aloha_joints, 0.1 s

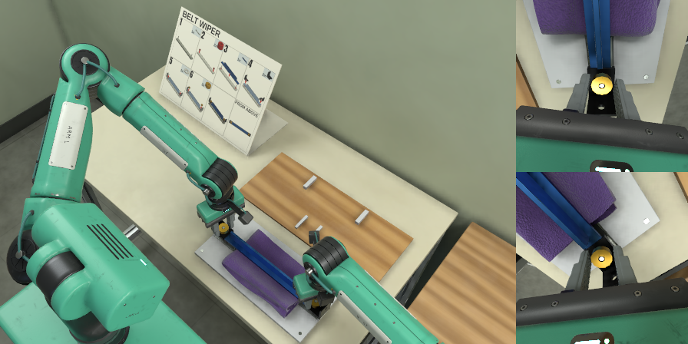R joints 84 44 -88 125 -95 90 -158, 450 -148 47, 0 1 -100, 86 -51 -1, 31. L joints 120 35 -130 126 -81 60 156, 449 157 48, -1 1 -100, -97 23 1, 33. Torso joints 585. Base. Camera 20 -370 1131, 45 42 -79, 67 -74 -1
[2.093, 0.612, -2.263, 2.194, -1.409, 1.046, 2.725, 0.30, 1.462, 0.765, -1.537, 2.190, -1.661, 1.570, -2.750, 0.29, 0.585, 0.000, 0.000, 0.000]

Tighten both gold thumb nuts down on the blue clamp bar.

[2.095, 0.616, -2.264, 2.201, -1.417, 1.040, 2.734, 0.00, 1.463, 0.764, -1.537, 2.190, -1.660, 1.573, -2.750, 0.00, 0.585, 0.000, 0.000, 0.000]
